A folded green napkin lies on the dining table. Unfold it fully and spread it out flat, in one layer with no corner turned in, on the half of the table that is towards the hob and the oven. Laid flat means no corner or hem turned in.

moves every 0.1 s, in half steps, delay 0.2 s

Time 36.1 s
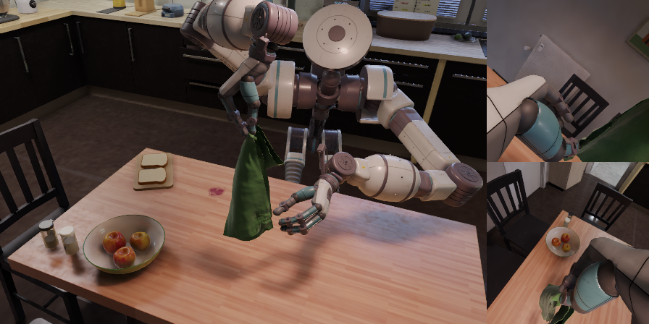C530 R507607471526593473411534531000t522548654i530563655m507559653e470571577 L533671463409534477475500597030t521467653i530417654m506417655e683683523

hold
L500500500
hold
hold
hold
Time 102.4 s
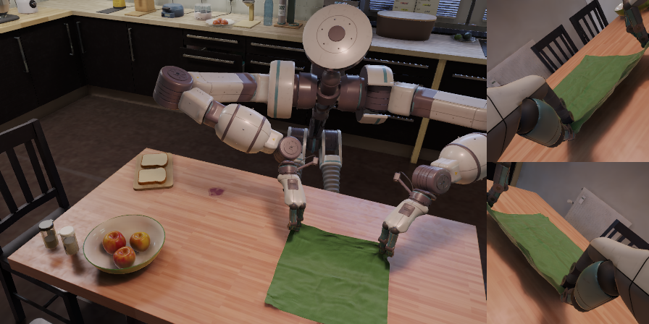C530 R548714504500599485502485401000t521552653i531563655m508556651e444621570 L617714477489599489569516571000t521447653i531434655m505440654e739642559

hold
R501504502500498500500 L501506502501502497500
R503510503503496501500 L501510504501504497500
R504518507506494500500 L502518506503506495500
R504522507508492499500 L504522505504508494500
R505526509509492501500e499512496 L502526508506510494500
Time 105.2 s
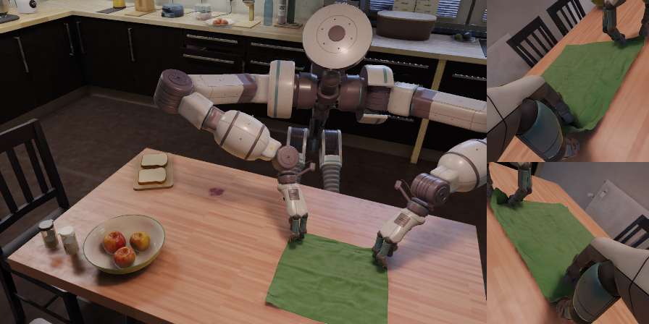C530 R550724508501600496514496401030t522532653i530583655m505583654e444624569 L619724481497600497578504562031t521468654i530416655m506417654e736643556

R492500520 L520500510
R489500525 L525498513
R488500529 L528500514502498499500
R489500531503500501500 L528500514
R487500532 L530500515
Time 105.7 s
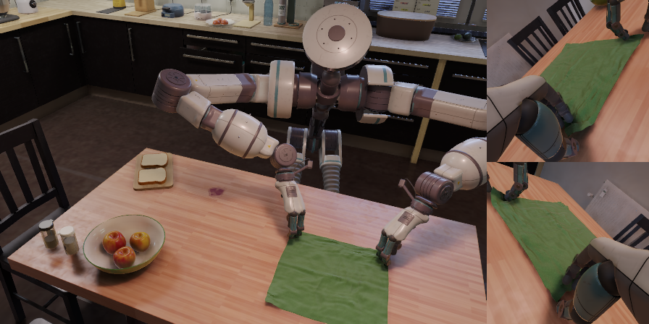C530 R548724514501600496514496401030t522532653i530583655m505583654e441624572 L624724484497600498578504563031t521468654i530416655m506417654e740643560

R487498532 L533498517
R483492533502500499500 L533496517
R477482526504500501500 L533488517
R471468520506500500500 L533476517
R465454509507502502500 L530460515
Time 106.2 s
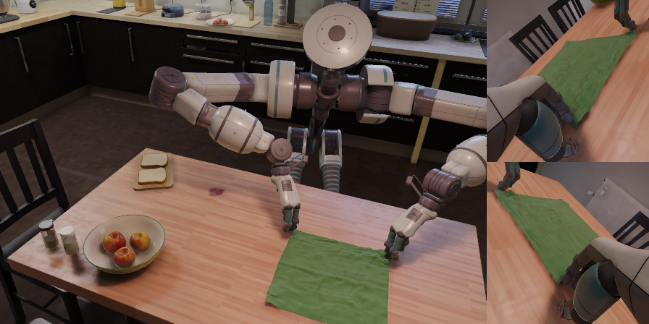C530 R544723521500600498514498401030t522532653i530583655m505583654e437624579 L632723488497600498577503563031t521468654i530416655m506417654e745644569

R460440500507504502500e475476559 L525446513
R456432487503506501500e475480561 L520434510498498501500e516482530
R450426474497510499500 L513426506494496502500
R447422465494512500500 L508418504492494502500
R446420463492512501500 L504416505492492502500
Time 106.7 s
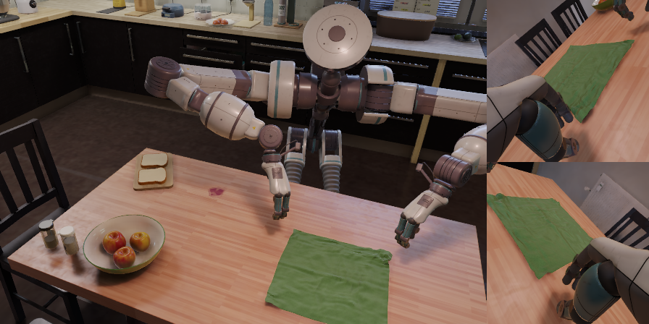C530 R533708520500600501510501401030t522532653i530583655m505583654e430619595 L638709491497600496577505564031t521468654i530416655m506417654e750641578

R452426463492512501500 L503420503492492501500
R456434468492512501500 L503430503492492501500
R464446474494510502500 L503442501494494502500
R470458480496506501500 L503456501496496501500e504488511
R481474485496504501500 L502472499498498501500
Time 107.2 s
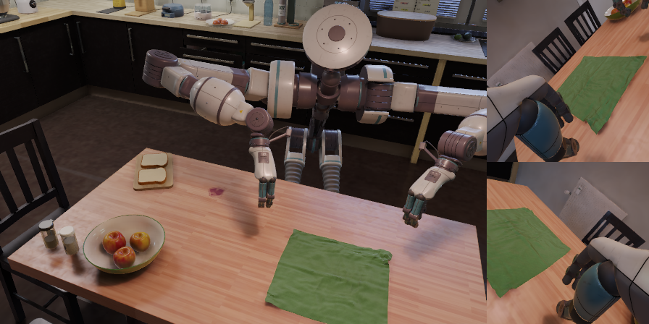C530 R522690512500600494500494400030t522532653i530583655m505583654e427616606 L639690491495599489572511568031t521468654i530416655m506417654e752639583

R491488492
hold
L500500500
hold
hold
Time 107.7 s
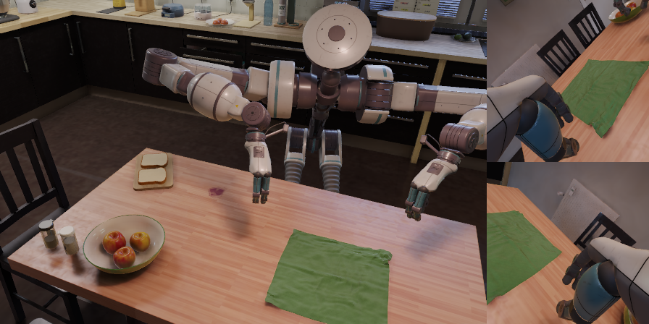C530 R519686510500600493498493400030t522532653i530583655m505583654e426615608 L639687491495599488571512569031t521468654i530416655m506417654e752638584

L500500500
L497506499500498500500
L494512500502496499500
L485524501506492498500
L480534502508488498500
L471546501509484495500
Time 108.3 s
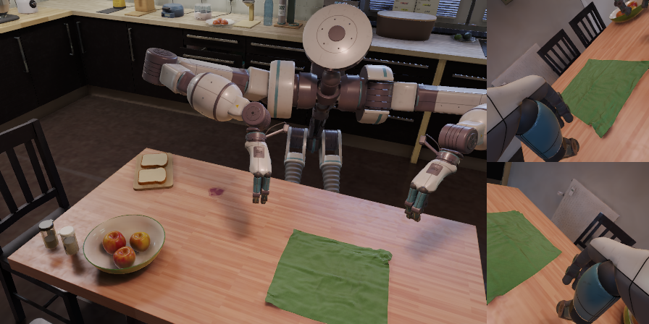C530 R519686510500600493498493400030t522532653i530583655m505583654e426615608 L639688491496599488571512570031t521468654i530416655m506417654e752638583

L465558503513480494500e475490449
L459568503515476493500e467488437
L457574503517474493500
L458576501515476493500
L463574497513480494500
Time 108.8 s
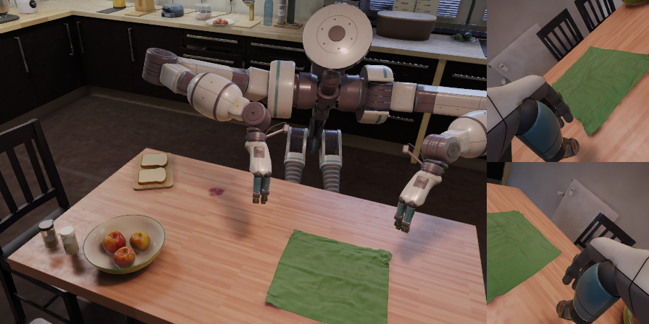C530 R519687510499600493498493400030t522532653i530583655m505583654e426616608 L631702492501600499558500582031t521468654i530416655m506417654e744636568

L472570497510486497500e464508448
L480560496
L488546495
L492532496
L495518497
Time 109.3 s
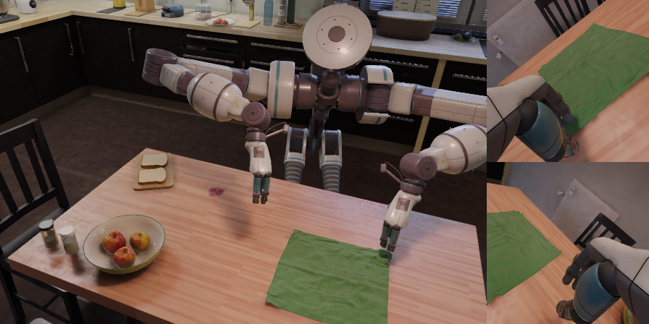C530 R519686510499600493498493400030t522532653i530583655m505583654e426616608 L623719492504600508547491588031t521468654i530416655m506417654e737639557

hold
L500502500
hold
hold
L500502500
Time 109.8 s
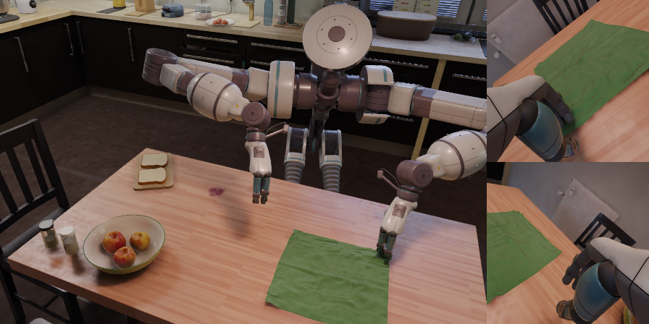C530 R519686510500600493498493400030t522532653i530583655m505583654e426616608 L622723492504600508547491588031t521468654i530416655m506417654e736640556

L500506500
L500510500
L500512500
L500512500
L500512500
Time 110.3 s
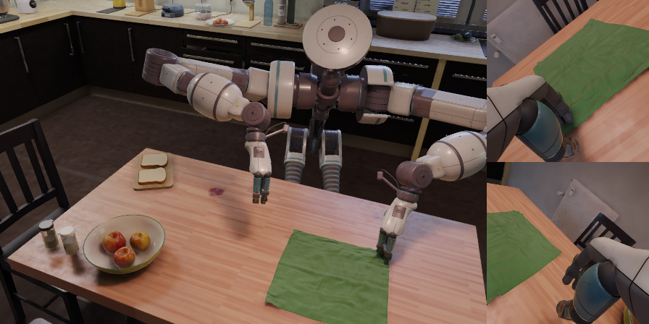C530 R519686510500600493498493400030t522532653i530583655m505583654e426616608 L622724492504600508547491588031t521468654i530416655m506417654e736641556

L500510500
L500510500
L500500500
hold
hold
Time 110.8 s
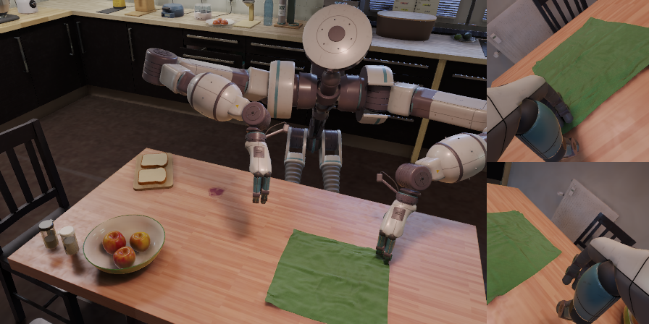C530 R519686510500600493498493400030t522532653i530583655m505583654e426616608 L622725492504600507547492588030t521468654i529417654m506417654e736642556

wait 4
Li501500500
L500502500
hold
hold
L501502502
L504500505
L507500508
L510502511i499500500
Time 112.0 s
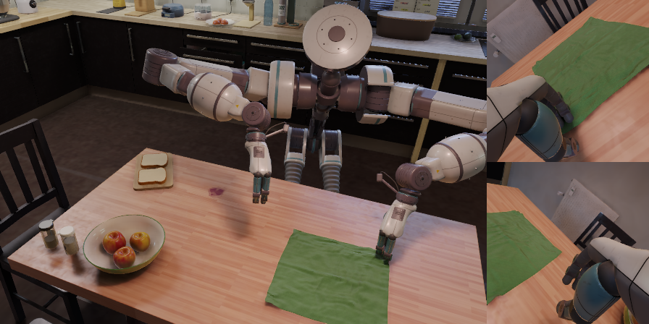C530 R519686510500600493498493400030t522532653i530583655m505583654e426616608 L622725492504600508547492588030t521468654i530417655m506417654e736642556

L511502513
L511500513
L508500510
L506500504
L503496501
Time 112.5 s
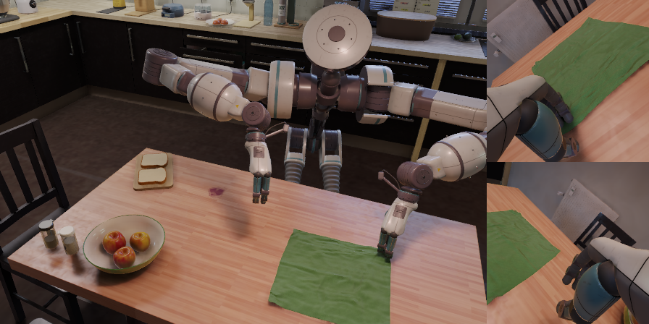C530 R519686510500600493498493400030t522532653i530583655m505583654e426616608 L625725495504600508547492588030t521468654i530417655m506417654e738642559

L503488501
L503474503
L506460504
Re500500500 L513442506e513476519
L518432509e514470525
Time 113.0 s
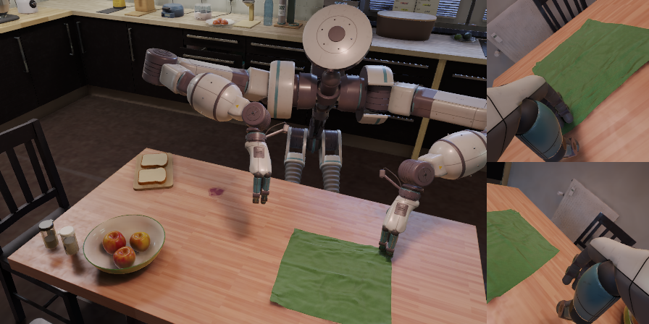C530 R519686510500600493498493400030t522532653i530583655m505583654e426616608 L626722495504600508547492588030t521468654i529417655m506417654e740641561

L525426511
L529428512
L528438510
L525450507
L518468505
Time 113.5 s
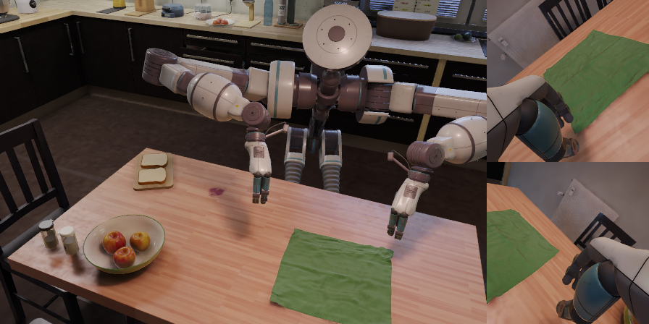C530 R519686510500600493498493400030t522532653i530583655m505583654e426615608 L631705498504600507547492588030t521468654i529417655m506417654e745636569

L511480503
L504492501
hold
hold
hold
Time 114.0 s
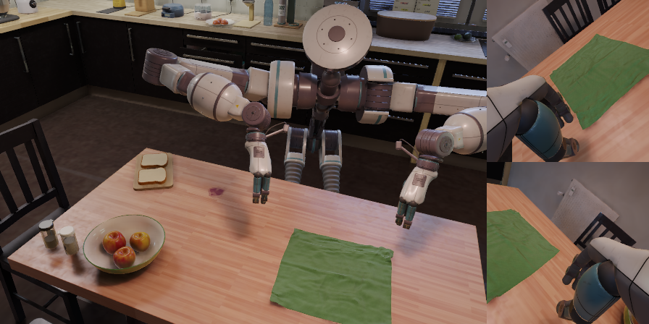C530 R519686510500600493498493400030t522532653i530583655m505583654e426615608 L634699499504600508547492588030t521468654i529417655m506417654e746636572

R494496500t500497500i500503500m500504500 L504494501498500501500t500503500i500497500m500497500
R487492500500502500500t500493500i500507500m500507500 L511486501496498501500t500506500i500493500m500493500
R479486500498504501500t500490500i500510500m500510500 L520474502494498502500t500509500i500490500m500490500
R473482502498504501500t500489500i500511500m500511500 L526466502492498502500t500511500i500489500m500489500
R465476501496506499500t500489500i500511500m500511500 L532456502490496503500t500511500i500489500m500489500
R460472500496506499500t500489500i500511500m500511500 L537450503489496506500t500511500i500490500m500489500
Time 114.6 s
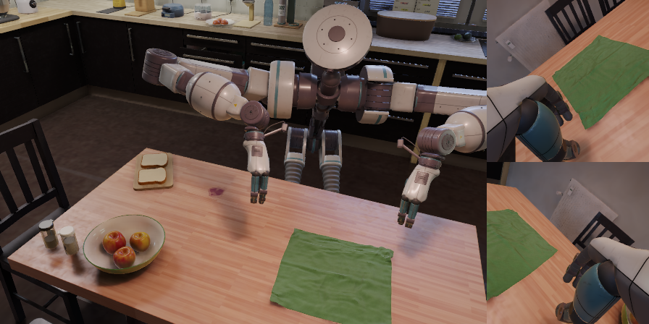C530 R516685510499600492497492400047t522524653i530592655m505592654e425617611 L637695499503600505546494589046t521475654i530408655m506409654e749636577

R456470500496508501500t500489500i500511500m500510500 L541444503489496506500t500511500i500490500m500489500
R454470500496508501500t500489500i500511500m500511500 L543442503489496506500t500512500i500489500m500489500
R454470500496508501500t500489500i500510500m500511500 L545444502489496504500t500512500i500489500m500489500
R456470500496506501500t500489500i500510500m500511500 L540448502489496506500t500511500i500489500m500490500
R462474500498506501500t500489500i500510500m500511500 L535454503491496505500t500511500i500489500m500490500
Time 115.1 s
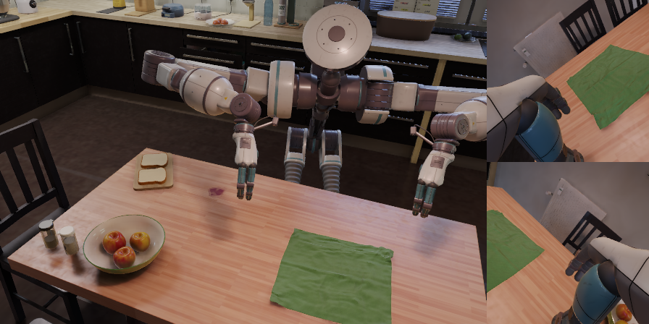C530 R507678510499599489492489401078t521509653i530608655m505607654e422620619 L645683499499600496543504590077t521490654i530393655m506393655e754639588

R468480500498506501500t500489500i500510500m500511500 L530462501492498502500t500511499i500490500m500489500
R477484499498504501500t500489499i500507500m501511500 L521472501494498502500t501510499i500490500m500489500
R483488499498502501500t500492499i500508499m501508500 L515480499496498501500t501508498i500492499m500491500
R490494501m500505500 L509490501
L504496499498500501500
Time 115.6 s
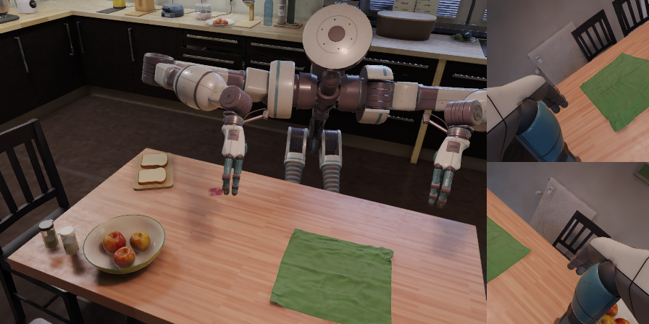C530 R498672510498599486487486402117t521489653i530626655m506627655e420625627 L654672499495599488540513591117t521511653i530373654m506374655e758642599

L500500500
hold
hold
hold
hold
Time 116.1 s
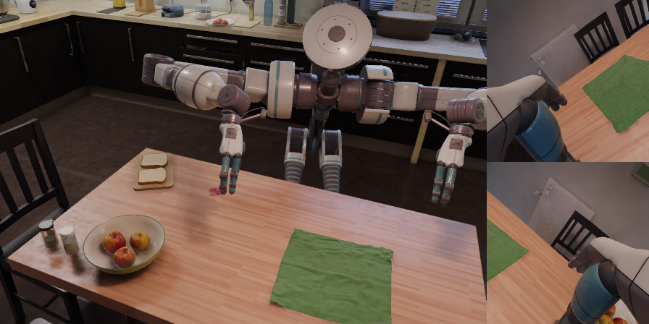C530 R497671510498599486487486402119t521486652i530628654m506630655e420625627 L655671499495599487540514590119t522513652i530370654m506370655e758642600

hold
hold
hold
hold
hold
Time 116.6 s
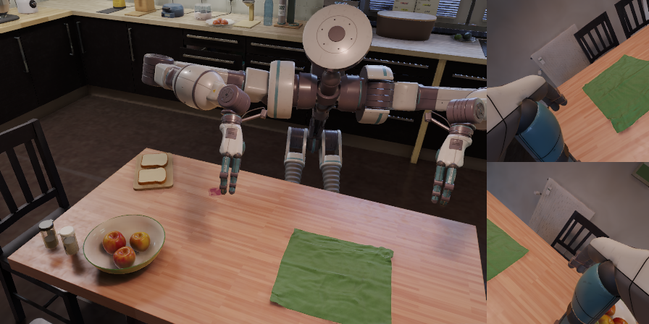C530 R497671510498599486487486402119t521486652i530628654m506630655e420625627 L655671499495599487540514590119t522513652i530370654m506370655e758642600

hold
hold
hold
hold
hold
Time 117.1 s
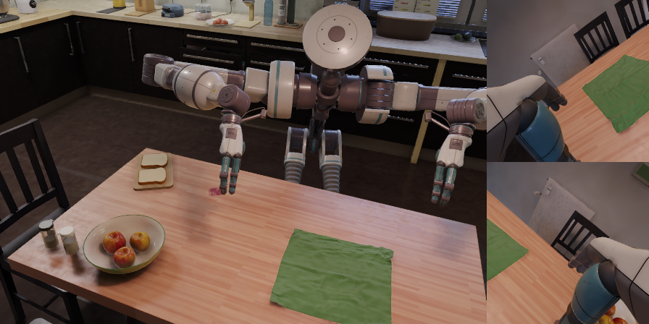C530 R497671510498599486487486402119t521486652i530628654m506630655e420625627 L655671499495599487540514590119t522513652i530370654m506370655e758642600

done
